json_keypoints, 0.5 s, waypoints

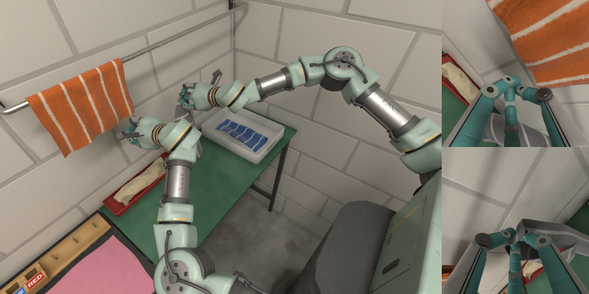R 799 -111 1159, 93 -1 -37, -37 1 -93, 0, tips 0 -9 147, 3 4 146, -6 3 148. L 801 103 1160, 93 -1 -37, 37 0 93, 1, tips 0 2 145, 11 8 147, 8 -6 140. Base. Camera 260 355 1625, 44 -54 -72, -79 -61 -3
{"right": {"points": [688.1, -110.1, 1203.3, 803.2, -111.1, 1168.0, 795.8, -111.0, 1149.5], "thumb": [0.0, -8.6, 147.1], "index": [2.9, 3.9, 146.2], "middle": [-6.2, 3.2, 147.7]}, "left": {"points": [689.9, 103.9, 1205.0, 805.2, 102.9, 1170.0, 797.2, 102.9, 1150.2], "thumb": [0.0, 1.8, 145.1], "index": [11.5, 7.9, 146.8], "middle": [8.1, -6.2, 140.0]}, "base": [0.0, 0.0, 0.000]}

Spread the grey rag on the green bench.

{"right": {"points": [688.1, -110.1, 1203.4, 812.6, -111.4, 1191.5, 786.4, -110.9, 1126.1], "thumb": [0.0, 24.9, 122.5], "index": [-32.0, -18.4, 107.6], "middle": [33.6, -19.0, 107.0]}, "left": {"points": [689.9, 103.9, 1204.9, 805.0, 102.9, 1169.3, 797.5, 102.9, 1150.7], "thumb": [0.0, 2.2, 145.7], "index": [0.8, 1.9, 145.0], "middle": [-1.9, -2.2, 144.2]}, "base": [0.0, 0.1, 0.000]}
